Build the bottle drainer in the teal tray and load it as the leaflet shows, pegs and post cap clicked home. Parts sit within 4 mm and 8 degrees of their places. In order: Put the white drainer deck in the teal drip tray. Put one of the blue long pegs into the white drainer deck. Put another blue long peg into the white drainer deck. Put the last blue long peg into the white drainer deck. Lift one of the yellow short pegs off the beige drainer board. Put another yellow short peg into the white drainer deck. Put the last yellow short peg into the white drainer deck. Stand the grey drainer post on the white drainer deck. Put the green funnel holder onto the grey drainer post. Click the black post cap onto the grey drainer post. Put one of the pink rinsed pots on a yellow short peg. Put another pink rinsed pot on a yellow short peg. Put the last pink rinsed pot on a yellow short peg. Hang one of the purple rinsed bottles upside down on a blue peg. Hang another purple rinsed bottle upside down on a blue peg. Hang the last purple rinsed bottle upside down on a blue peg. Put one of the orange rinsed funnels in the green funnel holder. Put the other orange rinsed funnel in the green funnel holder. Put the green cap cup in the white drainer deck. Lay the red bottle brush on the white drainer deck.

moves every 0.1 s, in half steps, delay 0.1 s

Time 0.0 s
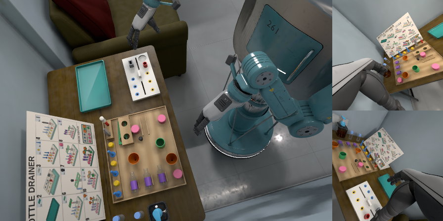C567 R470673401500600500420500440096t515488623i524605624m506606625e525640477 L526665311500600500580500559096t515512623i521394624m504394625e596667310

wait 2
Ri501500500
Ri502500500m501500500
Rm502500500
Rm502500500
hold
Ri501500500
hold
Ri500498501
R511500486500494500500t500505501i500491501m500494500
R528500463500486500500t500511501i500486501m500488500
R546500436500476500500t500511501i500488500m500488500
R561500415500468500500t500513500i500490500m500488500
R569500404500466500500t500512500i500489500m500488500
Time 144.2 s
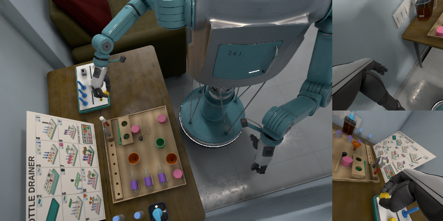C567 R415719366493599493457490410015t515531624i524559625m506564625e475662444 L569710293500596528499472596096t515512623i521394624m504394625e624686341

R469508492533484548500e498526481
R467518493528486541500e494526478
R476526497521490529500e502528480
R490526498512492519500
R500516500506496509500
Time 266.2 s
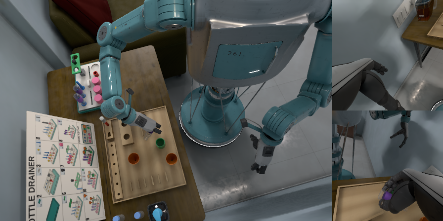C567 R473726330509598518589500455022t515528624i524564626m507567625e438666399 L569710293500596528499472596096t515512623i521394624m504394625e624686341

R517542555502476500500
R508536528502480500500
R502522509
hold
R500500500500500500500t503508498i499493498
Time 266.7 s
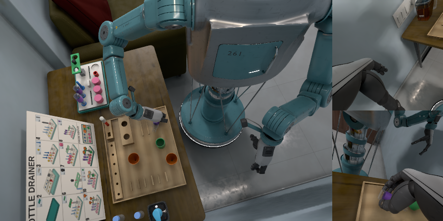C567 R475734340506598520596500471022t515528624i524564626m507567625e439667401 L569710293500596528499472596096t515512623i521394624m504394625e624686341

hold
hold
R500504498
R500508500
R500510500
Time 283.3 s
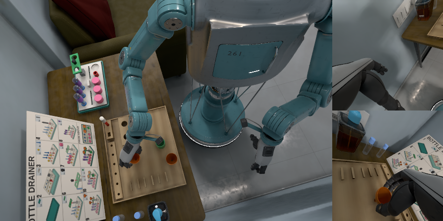C567 R452729293500600500434500425044t515516625i524575626m506574626e454685384 L569710293500596528499472596096t515512623i521394624m504394625e624686341

R500498500
R500484500t500508499i500496499m500495499
R500464500i500495499
R497440505
R491420512e470476498
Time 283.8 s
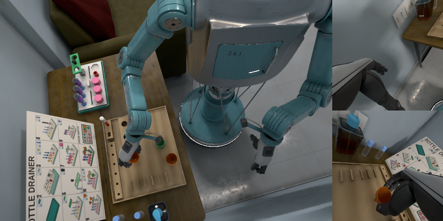C567 R452721293500600500434500425042t515517625i524575625m506574626e452684383 L569710293500596528499472596096t515512623i521394624m504394625e624686341

R477406530
R464404548
R451418568500498500500
R442436584
R436454593502498500500
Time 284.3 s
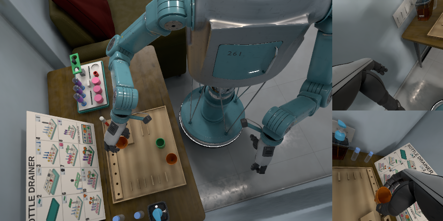C567 R442699308500600499435499424042t515517625i524575625m506574626e443674395 L569710293499596528499472596096t515512623i521394624m504394625e624686341

R431470596
R428484600
R428490602502500502500
R428492602
R428494602500498502500
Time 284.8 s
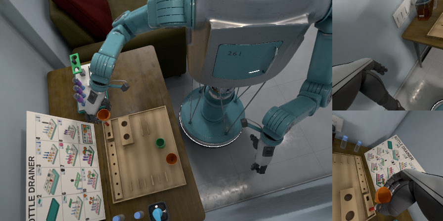C567 R423694334499600500436500423042t515517625i524575625m506574626e452670420 L569710293499596528499472596096t515512623i521394624m504394625e624686341

R428494602
R428492602
R428494602
R428494602
R430494600502498502500
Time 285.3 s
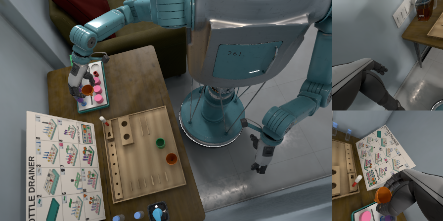C567 R404692361499600499436499423042t515517625i524575625m506574626e462664435 L569710293499596528499472596096t515512623i521394624m504394625e624686341

R430496600e510482520
R428500600e504502501
R431504598502498500500e493504493
R439512589
R447520577
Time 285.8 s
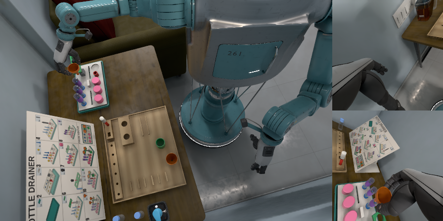C567 R385693387499600500438499422042t515517625i524575625m506574626e462662436 L569710293500596528499472596096t515512623i521394624m504394625e624686341

R463530552
R480532527
R494522509
hold
hold
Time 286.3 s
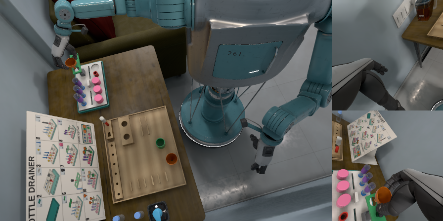C567 R380698395498600500438499422042t515517625i524575625m506574626e461663436 L569710293500596528499472596096t515512623i521394624m504394625e624686341

hold
R498506500496500501500
R498514500492500500500
R498518500
R500518500498500500500
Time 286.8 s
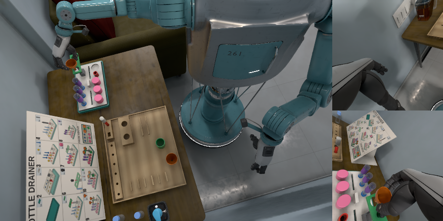C567 R380701395498600497438496422042t515517625i524575625m506574626e461664435 L569710293500596528499472596096t515512623i521394624m504394625e624686341

R500524500
R500530500
R500524500
R500514500
R500506500
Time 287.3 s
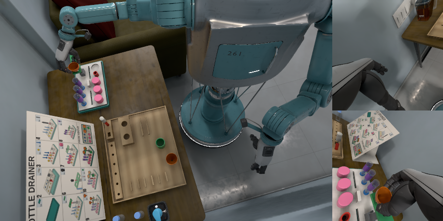C567 R380706395498600496438496422042t515517625i524575625m506574626e462666434 L569710293500596528499472596096t515512623i521394624m504394625e624686341

hold
hold
Rt500506499i499497499m500497499
Rt500502500i500499500m500499500
Rt500499500i500501500m500501500
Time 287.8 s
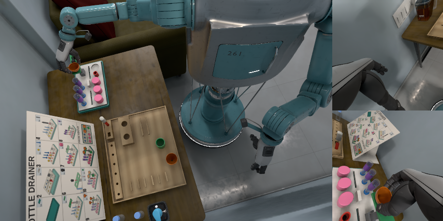C567 R380707395498600496438496422042t515517625i524575625m506574626e462667433 L569710293500596528499472596096t515512623i521394624m504394625e624686341

Rt500499500i500502500m500502500
Rt500498500i500502500m500502500
Rt500498500i500503500m500503500
Rt500495500i500505500m500507500
Ri500506500m500507500
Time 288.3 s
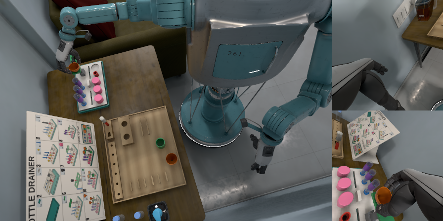C567 R380707395498600496438496422050t515514625i524579625m506578626e462667433 L569710293500596528499472596096t515512623i521394624m504394625e624686341

hold
hold
hold
hold
R503480495t500498500i500502500m500502500
R511460484
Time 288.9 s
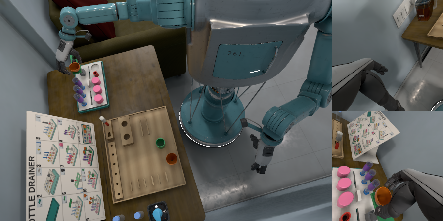C567 R380705394498600496438496422058t515510625i524583625m506583626e462666434 L569710293500596528499472596096t515512623i521394624m504394625e624686341

R532466455i500501500
R550488425
R563502405500498500500
R568506400
R568510400500498498500
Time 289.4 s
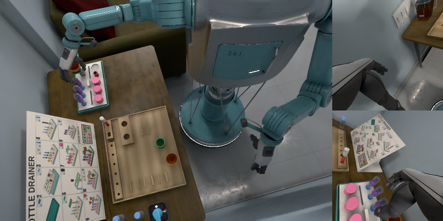C567 R393702375498600497438496421061t515509625i524584625m506585626e466670434 L569710293500596528499472596096t515512623i521394624m504394625e624686341

R567510402
R568508400
R570508400e500534461
R570510400500498500500e495536454
R569510402e492534451
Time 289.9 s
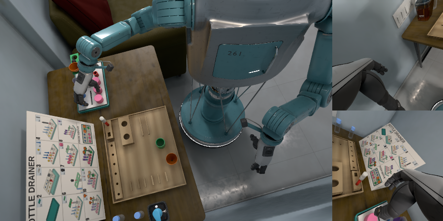C567 R412704348498600498439497421061t515509625i524584625m506585626e467678425 L569710293500596528499472596096t515512623i521394624m504394625e624686341

R573510405500498498500e493532447
R578510408
R583510413500498500500
R588510418500498500500
R592512423
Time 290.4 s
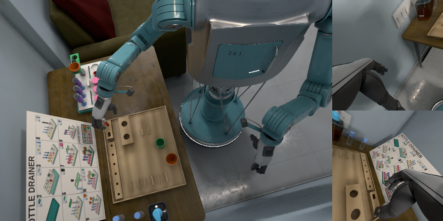C567 R433707324498600498440498420061t515509625i524584625m506585626e466686410 L569710293500596528499472596096t515512623i521394624m504394625e624686342

R595512426500498498500
R600512431
R603512436500496498500
R606514442
R607514447
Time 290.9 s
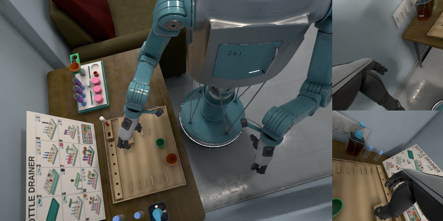C567 R460710306499600499441499419061t515509625i524584625m506585626e473694392 L569710293500596528499472596096t515512623i521394624m504394625e624686342

R609514449502498500500
R608516451e547516442
R599524455500498498500e524508452
R586532461500498498500e518504463
R559540473e506500479
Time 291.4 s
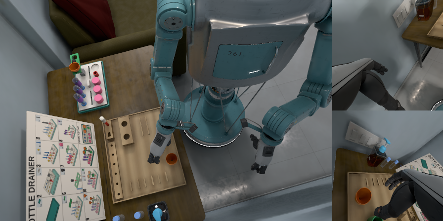C567 R487716294499600500442500418061t515509625i524584625m506585626e483698378 L569710293500596528499472596096t515512623i521394624m504394625e624686341

R533540486e491498494
R513526495e487498501
hold
hold
R500500502500498500500
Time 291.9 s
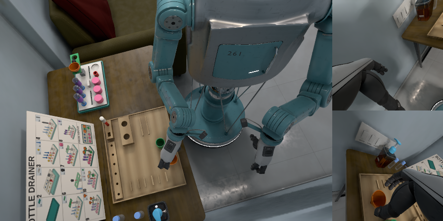C567 R492722292500600500442500418061t515509625i524584625m506585626e482697377 L569710293500596528499472596096t515512623i521394624m504394625e624686341

hold
R500502500
R500516500
R500530502500500498500
R500534502
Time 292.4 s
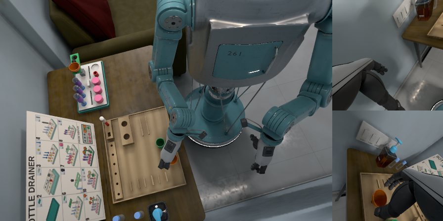C567 R492725292500600500443500418061t515509625i524584625m506585626e482697379 L569710293500596528499472596096t515512623i521394624m504394625e624686341

R500530500
R500518500
hold
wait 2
Rt500504500i500495500m500495500
hold
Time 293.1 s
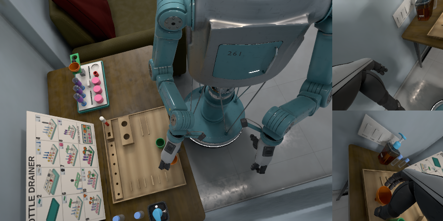C567 R491729292500600500443500418060t515509625i524584625m506585626e482697380 L569710293500596528499472596096t515512623i521394624m504394625e624686341

Ri500495500m500495500
Rt500504500i500495500m500494500
Ri500495500m500494500
Rt500504500i500495500m500494500
Rt500504500i500495500m500494500
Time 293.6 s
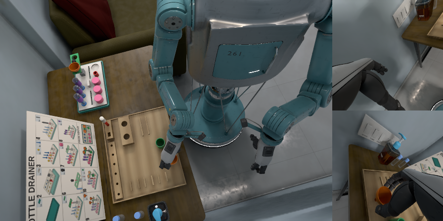C567 R491729292500600500443500418046t515515625i524576625m506575626e482697380 L569710293500596528499472596096t515512623i521394624m504394625e624686341

Rt500500499i500495500m500494500
Rt500502499i500499500m500498499
Rt500507499i499499499m500498498
R500490500t501509499
R500474500t501509499i499497499m500497499
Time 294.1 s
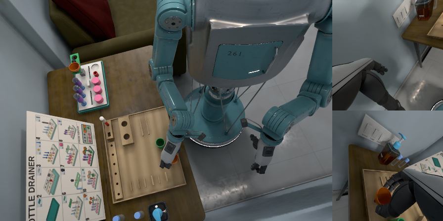C567 R491729292500600500443500418043t515515624i524574625m506573625e482697380 L569710293500596528499472596096t515512623i521394624m504394625e624686341

R484458509i500496500
R459446522t500507500
R430446541m500496499
R407458554
R393468562e429470567
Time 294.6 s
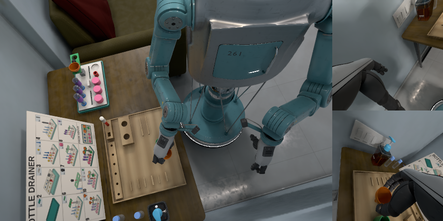C567 R481717298500600500443500418042t515516625i524574625m506573625e473695386 L569710293499596528499472596096t515512623i521394624m504394625e624686341

R391474563
R394476568
R399478575
R403478584
R410480592
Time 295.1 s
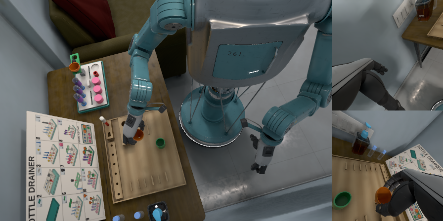C567 R453710317501600500444500417042t515516625i524573625m506573625e460683409 L569710293499596528499472596096t515512623i521394624m504394625e624686341

R419480598500502502500
R426482603500504502500
R434482611502506502500
R443484617502506500500
R453486619500506500500e572456576
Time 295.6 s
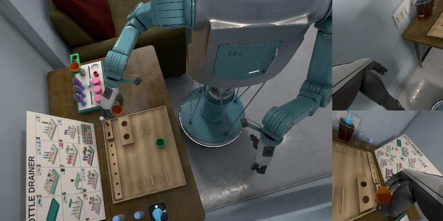C567 R433705345500600500441500419042t515516625i524573625m506573625e468668436 L569710293499596528499472596096t515512623i521394624m504394625e624686341

R458488622500506502500e583464562
R458488622502506502500e575464552
R453488619502506500500e564488527
R442488613e544512503
R433488607500504500500e520516494
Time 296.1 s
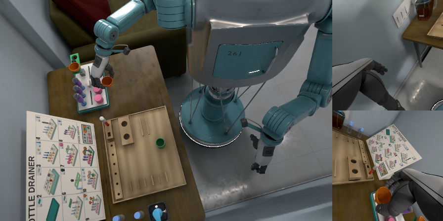C567 R420701377500600500437500422042t515516625i524573625m506573625e486663446 L569710293500596528499472596096t515512623i521394624m504394625e624686341

R424486601e490514488
R413486592502504500500e464506488
R402486580e439494487
R394486570502502500500e421494478
R394488560502502500500e417488475
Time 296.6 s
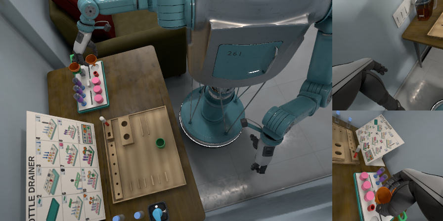C567 R397697401500600499435499424042t515516625i524573625m506573625e475664442 L569710293499596528499472596096t515512623i521394624m504394625e624686341

R400494549502504500500
R419500536
R444512523502502502500
R469516512
hold
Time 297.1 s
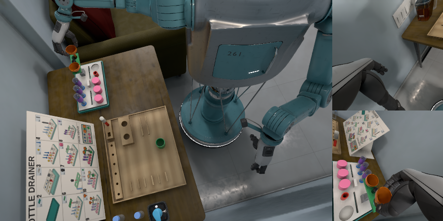C567 R376698412500600499434499425042t515516625i524573625m506573625e460660437 L569710293500596528499472596096t515512623i521394624m504394625e624686341

R498502500
hold
hold
R498508500498500502500
R498516502496500501500
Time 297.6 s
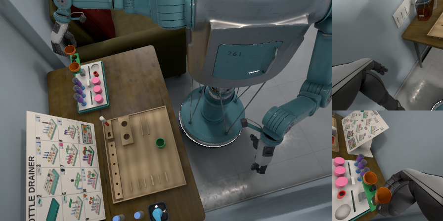C567 R375698412499600499434499425042t515516625i524573625m506573625e460660437 L569710293500596528499472596096t515512623i521394624m504394625e624686341

R498520502
R498520500498500500500t499507499m500497500
R500524500
R500530500
R500524500
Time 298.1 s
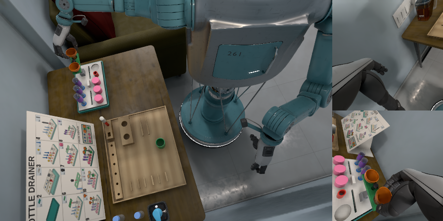C567 R375704412499600497434497425042t514516624i524573625m506573626e460663435 L569710293500596528499472596096t515512623i521394624m504394625e624686341

R500514500
R500506500
hold
hold
Rt501505499i500497499m500497499
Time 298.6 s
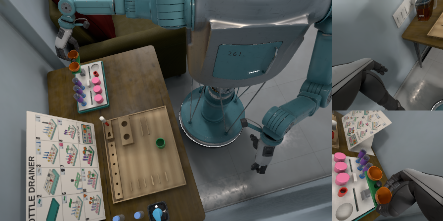C567 R375707412499600497434497425042t514516624i524573625m506573626e460664435 L569710293500596528499472596096t515512623i521394624m504394625e624686341

Rt500502500i500499500m500499500
Rt500499500i500501500m500501500
Rt500499500i500502500m500502500
Rt500498500i500502500m500502500
Rt500498500i500503500m500503500
